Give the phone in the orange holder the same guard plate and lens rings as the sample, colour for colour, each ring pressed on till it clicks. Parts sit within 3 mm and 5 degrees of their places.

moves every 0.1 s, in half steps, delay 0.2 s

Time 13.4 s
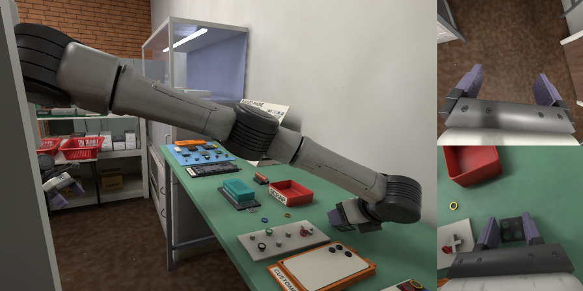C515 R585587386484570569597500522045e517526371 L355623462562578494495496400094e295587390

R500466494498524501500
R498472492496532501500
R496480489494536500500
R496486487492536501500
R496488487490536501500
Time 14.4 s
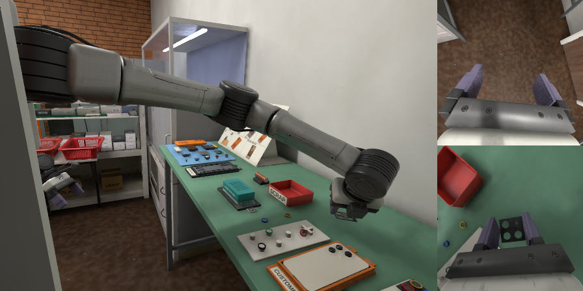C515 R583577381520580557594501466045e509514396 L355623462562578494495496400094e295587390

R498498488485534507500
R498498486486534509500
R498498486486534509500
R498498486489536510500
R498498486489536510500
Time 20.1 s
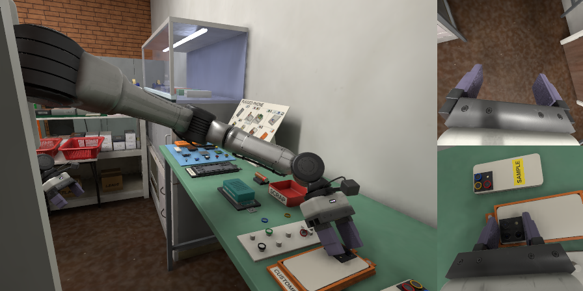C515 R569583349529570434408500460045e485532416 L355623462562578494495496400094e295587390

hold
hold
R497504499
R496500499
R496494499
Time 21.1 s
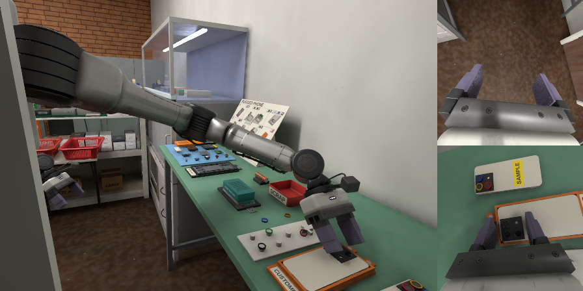C515 R569580350528570435408500460054e485530417 L355623462562578494495496400094e295587390

R484482516514528510500
R483486518516530510500
R483490518516530510500
R481496521518532509500
R481498521517532507500
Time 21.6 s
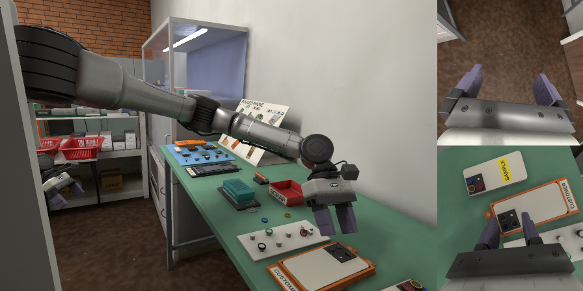C515 R565575354508579439402497483033e490521416 L355623462562578494495496400094e295587390

R481500519519530507500
R479502519518530505500
R479504519518532505500
R480508521518532505500
R481510521520530502500
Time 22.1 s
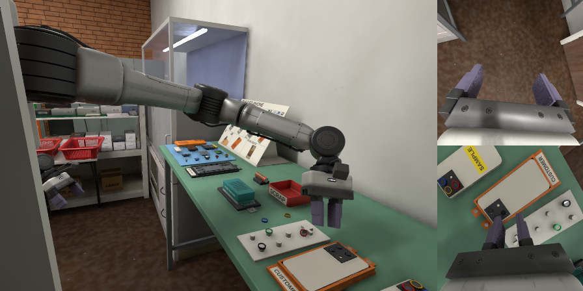C515 R560575359488588454401491510024e494514414 L355623462562578494495496400094e295587390

R481510521519530500500
R481512521517528501500
R483516518515526501500
R487516513513520500500
R492516507508512499500
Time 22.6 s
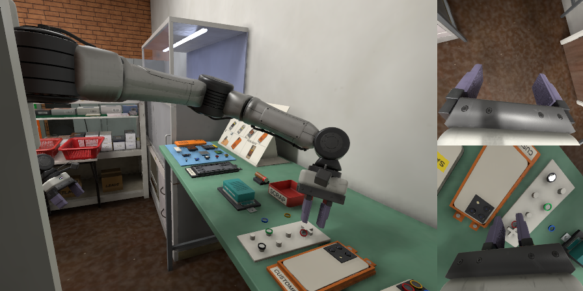C515 R555578365476594474407486535024e497510413 L355623462562578494495496400094e295587390

R497512505
hold
R500502500500500500500
hold
hold
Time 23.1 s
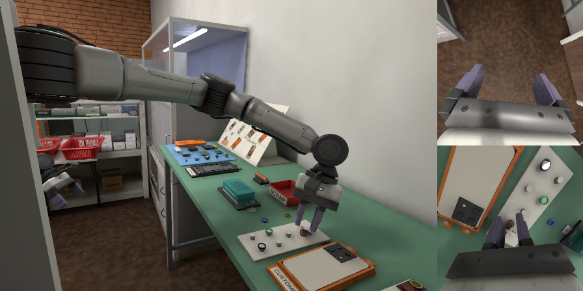C515 R553581366475595481410485541024e498509412 L355623462562578494495496400094e295587390

R500504500
R500512500499502498500
R500520500
R497526499497500499500
R499524498
R500516500
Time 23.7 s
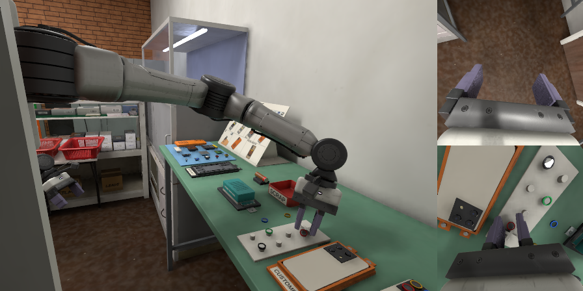C515 R553584366475595480410485542024e497511412 L355623462562578494495496400094e295587390

R500508500
hold
hold
R500500500500500500490
hold
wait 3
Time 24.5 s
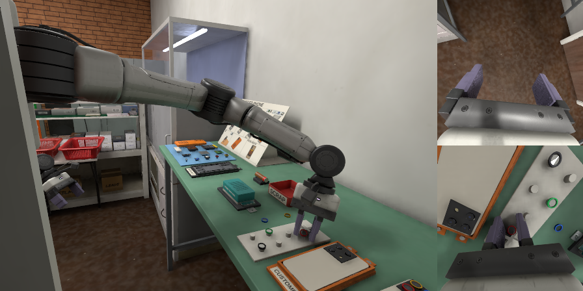C515 R553587366476595480410486542024e497513411 L355623462562578494495496400094e295587390

hold
hold
R500500500500500500496
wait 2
R502490499500498500500
R503482497498492501500
R506478494494484500500
R508480491492476501500
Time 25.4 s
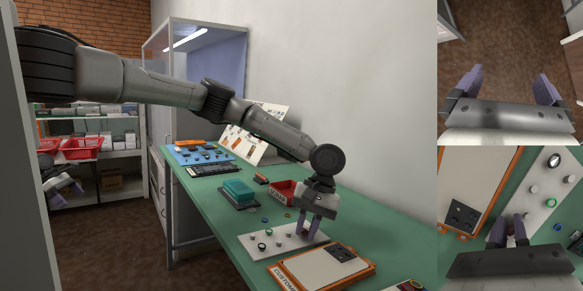C515 R554585366476595479410486541016e497513411 L355623462562578494495496400094e295587390

R511482488490468501500
R512484486487464500500
R512486486487462498500
R513488487489462497500
R513490489489462497500
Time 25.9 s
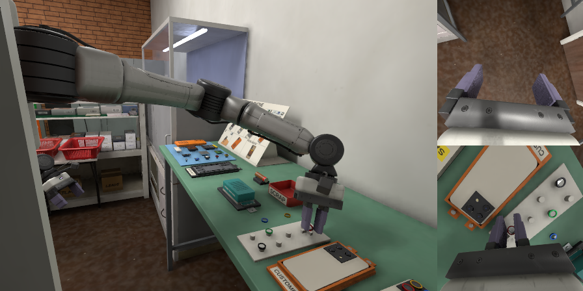C515 R556580362485592464402489514016e494514415 L355623462562578494495496400094e295587390

R513492489489462497500
R513494487488462495500
R511494488490462495500
R511496488489464493500
R512496492489464493500
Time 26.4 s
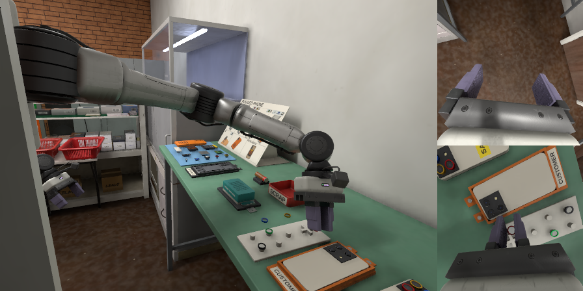C515 R560578359503588452403492479016e489516418 L355623462562578494495496400094e295587390

R512496492489462493500e483496514
R511498490491462492500
R511498490491462492500
R511498490493462490500
R510500491493462490500
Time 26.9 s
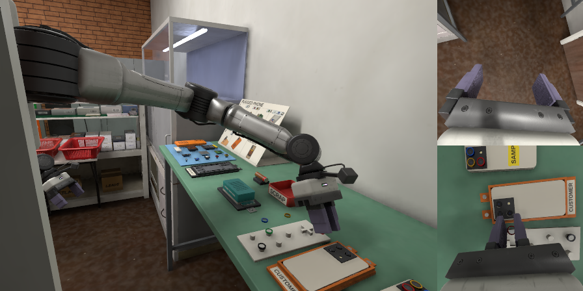C515 R563577356526582449415494448016e485516422 L355623462562578494495496400094e295587390

R510500493494462489500
R510502493494462489500
R510502491494462489500e490526501
R508504491495462491500
R508506491494462489500
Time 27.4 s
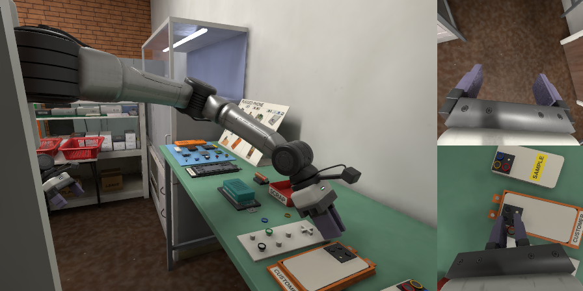C515 R566577354548577457435498424016e484513423 L355623462562578494495496400094e295587390

R508506491496466489500
R506508494499470490500
R505508496500478494500
R504510499501486496500
R502508499
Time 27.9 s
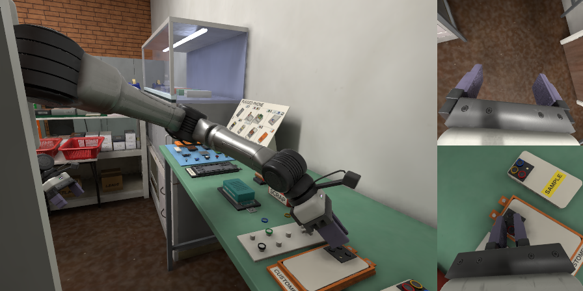C515 R567579352566570473462500408016e477535420 L355623462562578494495496400094e295587390

hold
R500502500
hold
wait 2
R500504500498500501500
R501508502
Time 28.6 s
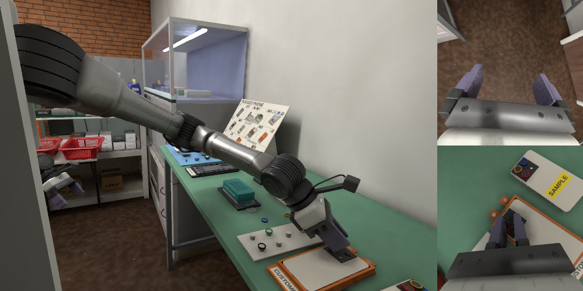C515 R567580352567570474464501407016e477537419 L355623462562578494495496400094e295587390

R501510502
R500508500500500500510
R500504500500500500506
R500502500
hold
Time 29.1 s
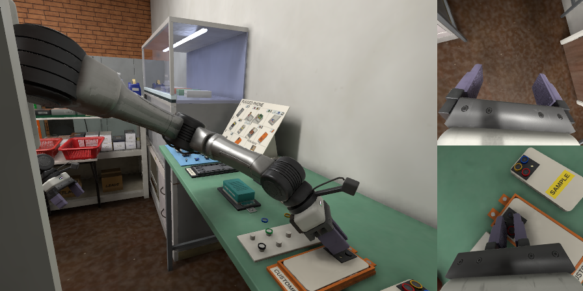C515 R568582352567569474464500407016e476538419 L355623462562578494495496400094e295587390

hold
hold
R500498500
R498492501
R498486501500500500477
R498488501
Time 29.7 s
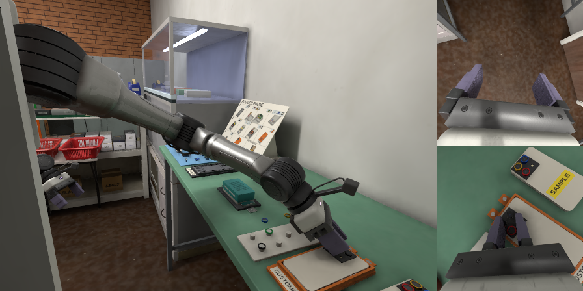C515 R568582352567569474464500407022e476538418 L355623462562578494495496400094e295587390

Re503490503
hold
R500502500
R500508500
R498514501
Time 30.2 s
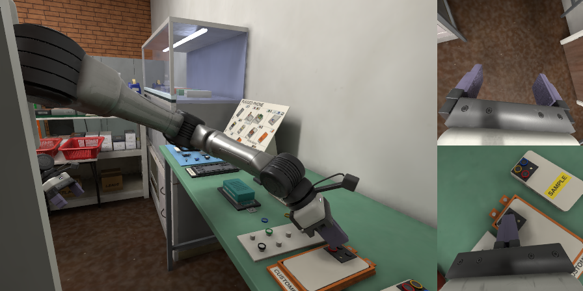C515 R567580352567569474464500407000e477536419 L355623462562578494495496400094e295587390

R494522502
R490528503
R486538502
R482544504
R482546504
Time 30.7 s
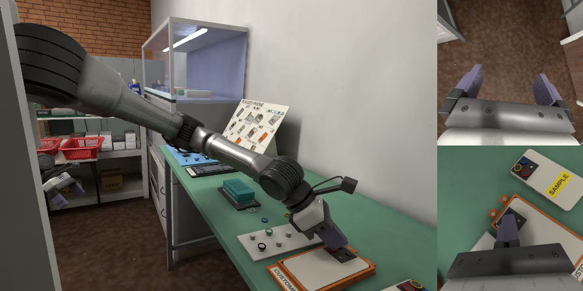C515 R567581352568568473463500407000e475539419 L356623462562578494495496400094e295587390

hold
R487546504
hold
R489542506
R497520503
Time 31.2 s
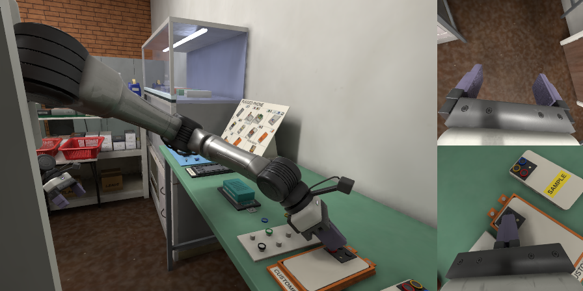C515 R567581352569567473463500407000e474540419 L357624462562578494495496400094e295587390

R503496503e523478499
R503482503e518472505
R498470507501498502530
R479464528501492502500
R459466549501488504500
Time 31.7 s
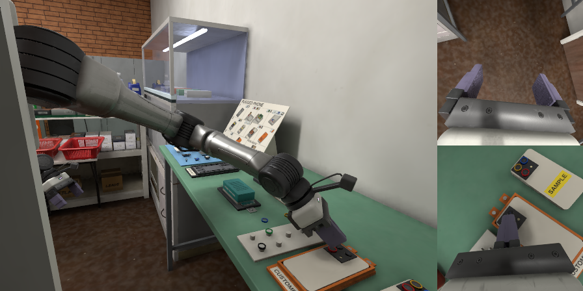C515 R566578353567570474464500407000e476535420 L355623462562578494495496400094e294588390

R437478571501484504500e432478543
R428488582501482504500
R425500585502482506500
R426510583500482506500
R434518574499482504500e411496524
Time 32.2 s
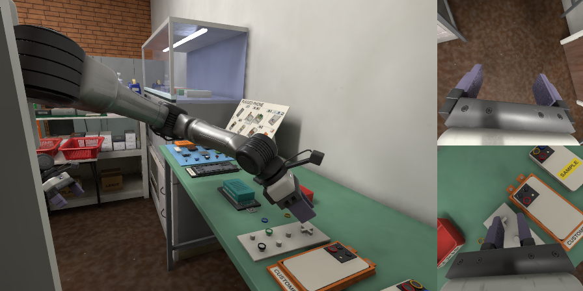C515 R553573369568572484477500403030e463531429 L355623462562578494495496400094e295587390

R445526564501484504500e427498515
R465526541
R481524521501496502500
R494514506
hold
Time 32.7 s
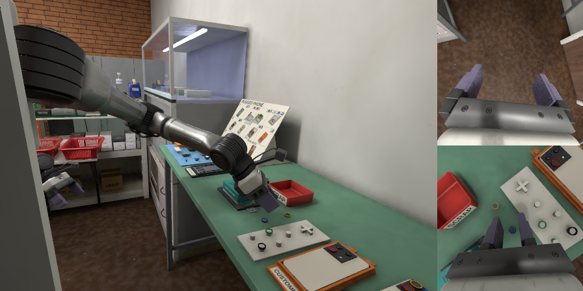C515 R538579385566574492489500401030e441531434 L355623462562578494495496400094e295587390

hold
R500506500
R500510500
R498518501
R496524501
R498530501
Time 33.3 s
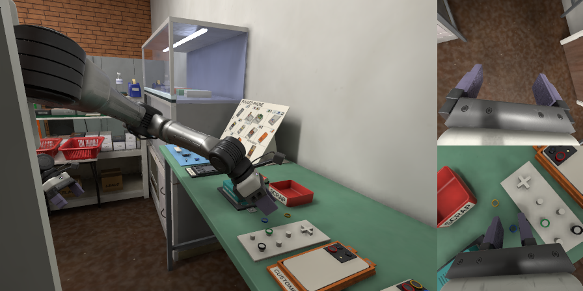C515 R538580385566574493489500401030e440533434 L355623462562578494495496400094e295587390

R498528501
R500520500
R501512502
R500506500
hold
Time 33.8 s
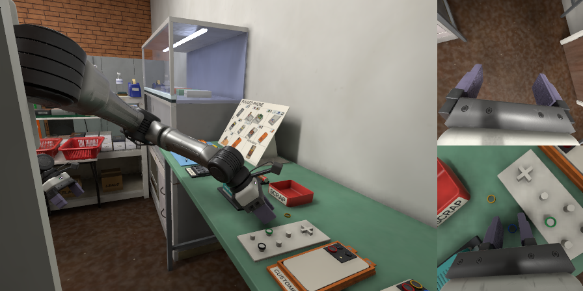C515 R538587386566575493489500401030e439537432 L355623462562578494495496400094e295587390

hold
R500502500500498500484
hold
R500502500500500500500
hold
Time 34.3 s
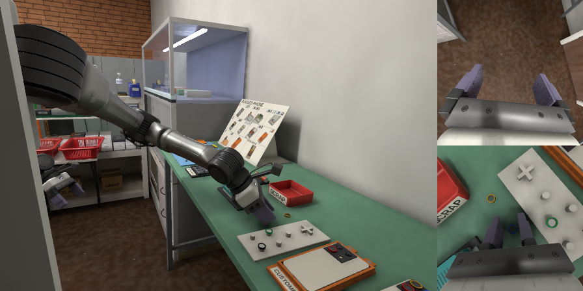C515 R538587386567574493490500400028e439538432 L355623462562578494495496400094e295587390

hold
hold
hold
R499502498500500500497
Re503496501
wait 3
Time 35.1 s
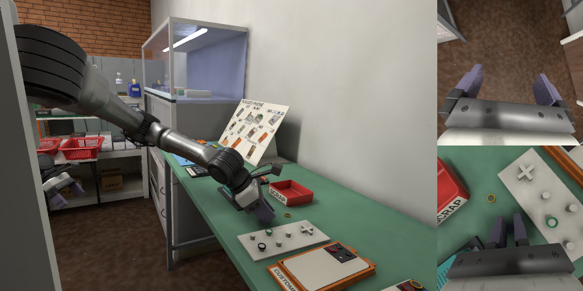C515 R538587386567574493490500401016e439537432 L355623462562578494495496400094e295587390

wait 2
R501492497
R506478494
R521464481500504500500
R540458466500508500500
R558460446500512500500e580478495
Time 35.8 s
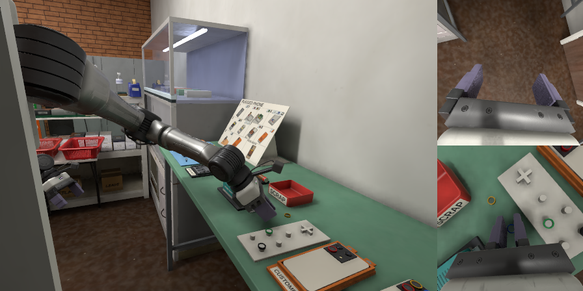C515 R539583384566574492489500401016e442535432 L355623462562578494495496400094e295587390

R570470431500514500500e598482485
R577480425500516500500e603490473
R579488424500516500500e596496467
R578496422500516500500e595502457
R575504425499514498500e590500452
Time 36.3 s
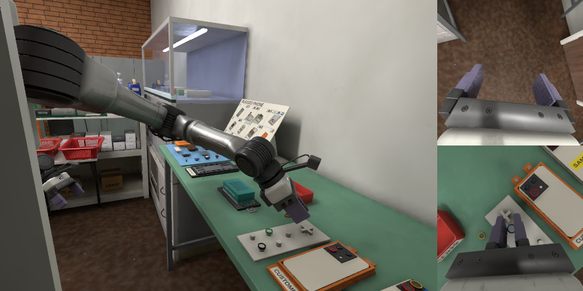C515 R557576367565575484476500403016e466532427 L355623462562578494495496400094e295587390

R567510434499514498500e578500454
R554516447500512500500
R535518464500508500500
R519516481
R506512494
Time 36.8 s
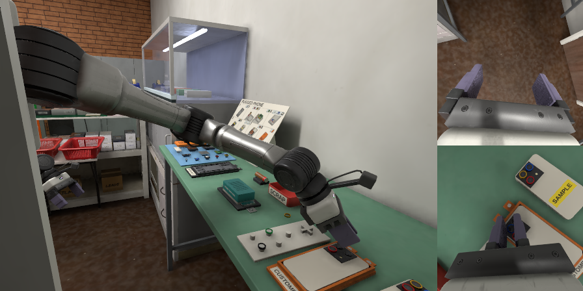C515 R573579350563574477465500406016e485533416 L355623462562578494495496400094e295588390

R502506499
hold
hold
hold
R500506500500502500500
R500510500
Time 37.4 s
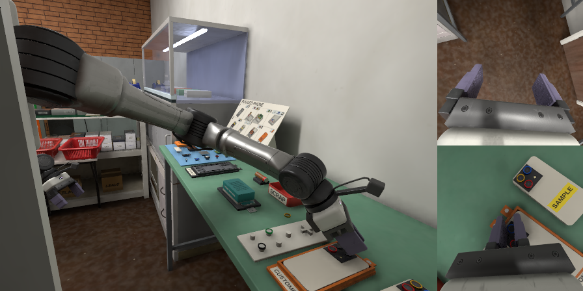C515 R574581350563574476465500406016e485534415 L355623462562578494495496400094e295588390

R500510500
R499506498500500500506
R500504500
hold
hold
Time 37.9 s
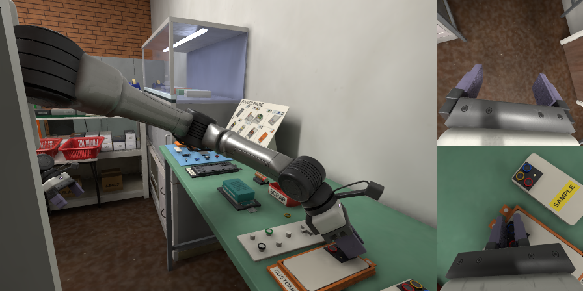C515 R574582350563574476464500407016e485535414 L355623462562578494495496400094e295588390

R500500500
R502492499
R504486499500500500478
R504488499
hold
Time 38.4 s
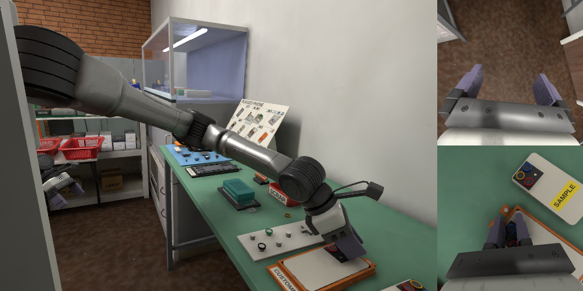C515 R575581350563574476464500407022e486534414 L355623462562578494495496400094e295588390

hold
hold
hold
hold
hold
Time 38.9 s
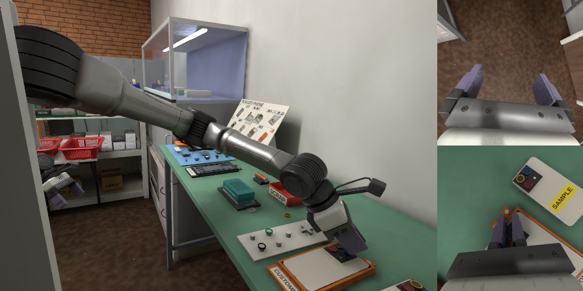C515 R575580350563574476464500407002e486534414 L355623462562578494495496400094e295588390

hold
R498508501
R498514501
R494522502
R490530503
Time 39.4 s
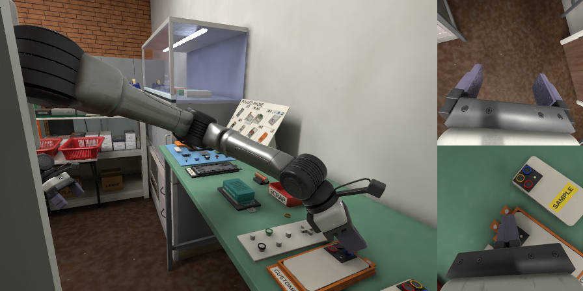C515 R575581350563574476464500407000e485534414 L355623462562578494495496400094e295587390

R489540504
R487546504
R485548505
hold
hold
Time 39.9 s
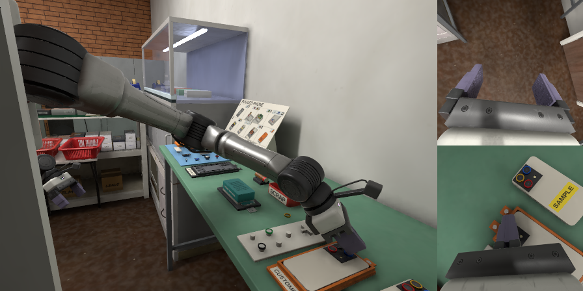C515 R575582350564572475464500407000e483536415 L357623462562578494495496400094e295587390

hold
R494522502e517490493
R500498500
R500484500
R499474504501500502530
R494464521
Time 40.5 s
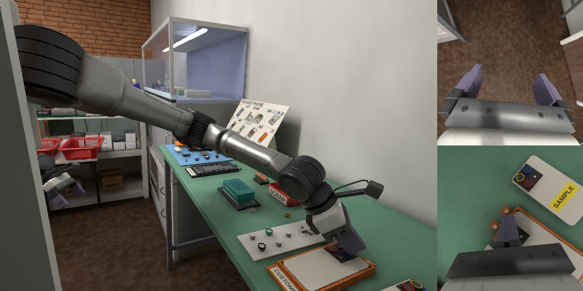C515 R575582350563574476464500407000e485534415 L356623462562578494495496400094e295588390

R484458541
R470462562
R461472580
R457482589e433458553
R458490591e433460547
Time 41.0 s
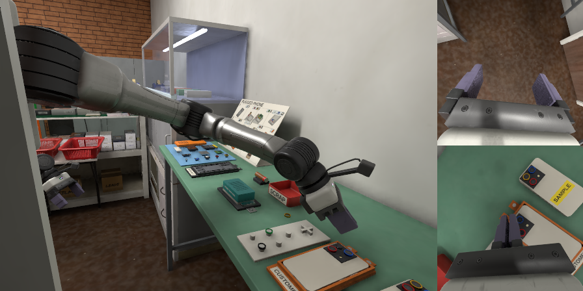C515 R570572360562574476464500407012e477525424 L355623462562578494495496400094e295587390

R458498591e429464542
R457506589e431470535
R462514577e440476528
R470518564
R481518540
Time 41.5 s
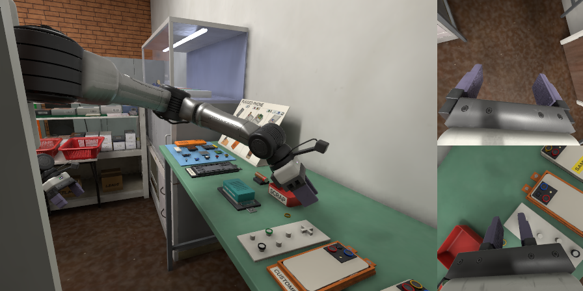C515 R560570381562574476464500407030e462517433 L355623462562578494495496400094e295587390

R490516520
R496512506
hold
hold
hold
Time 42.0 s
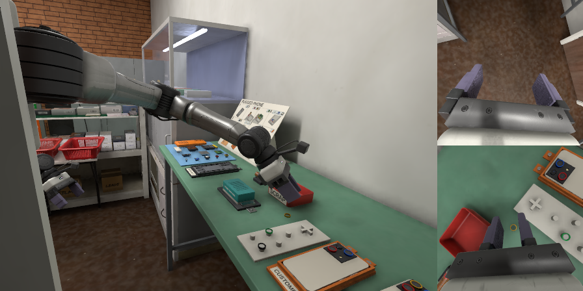C515 R555574391562574476464500407030e455516436 L355623462562578494495496400094e295587390

R502506499
R502514499
R500530500
R501540502
R500546500
R500544500
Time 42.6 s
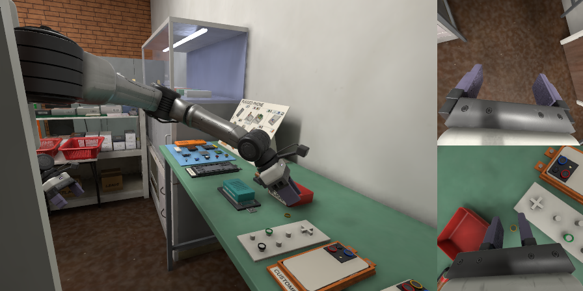C515 R555577391562574476464500407030e456519435 L355623462562578494495496400094e295587390

R500534500e502520493
R500520500e501508497
R500510500e501506497
Re500500500
hold
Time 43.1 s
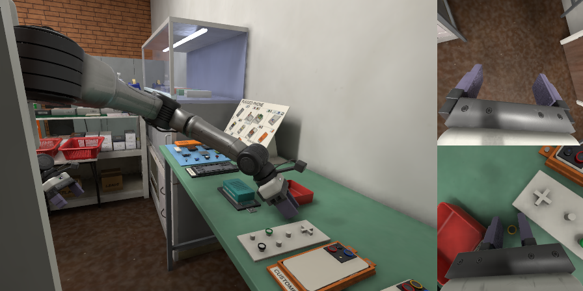C515 R555587391562574476464500407030e456525433 L355623462562578494495496400094e295587390

R500502500500500500484
hold
hold
hold
hold
hold
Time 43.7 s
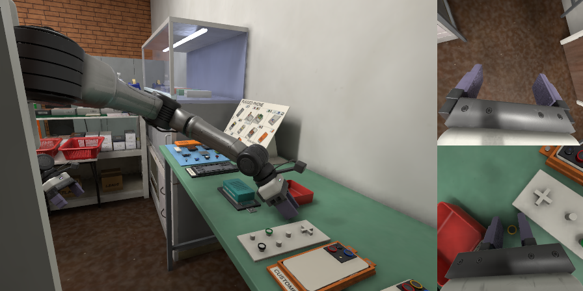C515 R555587391563574476464500407030e456525433 L355623462562578494495496400094e295587390

hold
hold
R501490497500500500497
R504476492500500500497
R513460475
R523454453
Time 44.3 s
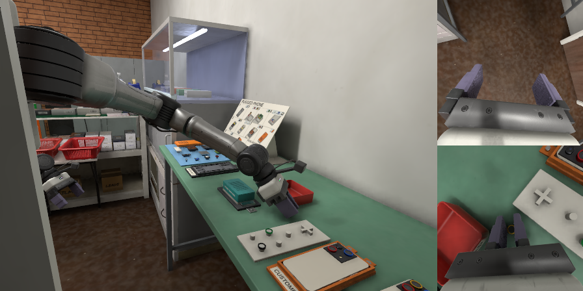C515 R555586391562574476464500407016e456524434 L355623462562578494495496400094e295587390

R535458428
R544472410e564516471
R547486399e574524461
R548496401e573532453
R541508411e564534452
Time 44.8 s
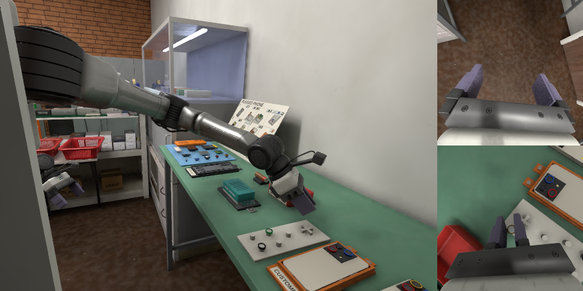C515 R562577377562574476464500407016e465525430 L355623462562578494495496400094e295587390

R535514426
R523518453
R511518475
R503514491
R499508498
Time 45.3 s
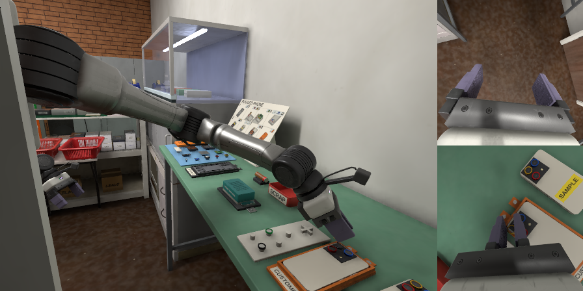C515 R572579356562574476464500407016e481532419 L355623462562578494495496400094e295587390

hold
hold
R500500500
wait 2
R500504500
R498508501
R498510501
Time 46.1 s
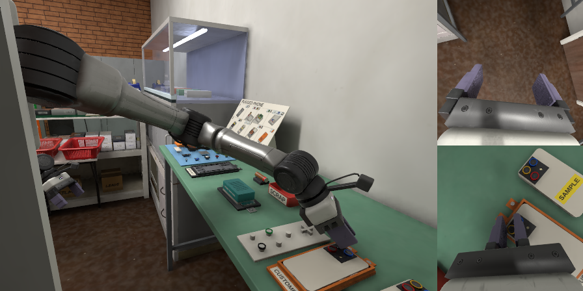C515 R573581355562574476464500407016e482534417 L355623462562578494495496400094e295587390

R500508500500500500506
hold
hold
hold
hold
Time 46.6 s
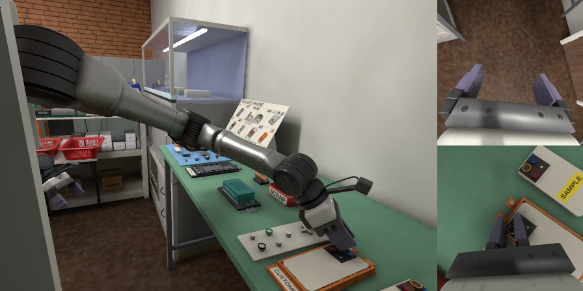C515 R572582355563574476464500407016e481535417 L355623462562578494495496400094e295587390

hold
R500498500
R500492500
R500486500500500500477
hold
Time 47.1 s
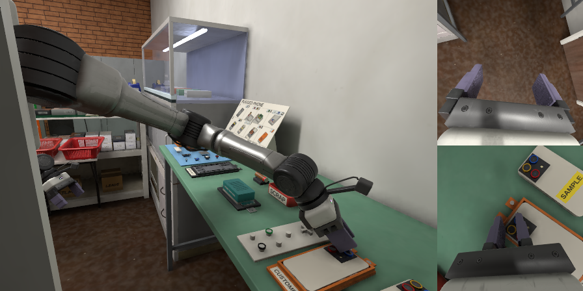C515 R572582355562574476464500407022e481535417 L355623462562578494495496400094e295587390

R500496500
hold
hold
hold
hold
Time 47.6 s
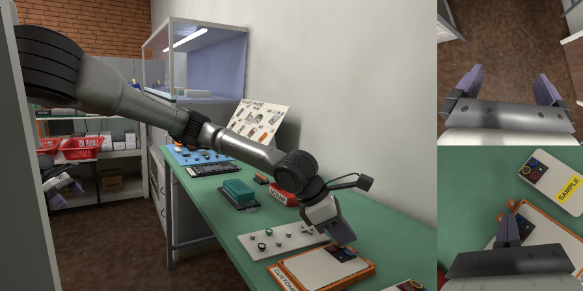C515 R573580355562574476464500407000e481534417 L355623462562578494495496400094e295587390

R500508500
R498516501
R494522502
R490530503
R489538504
R487546504
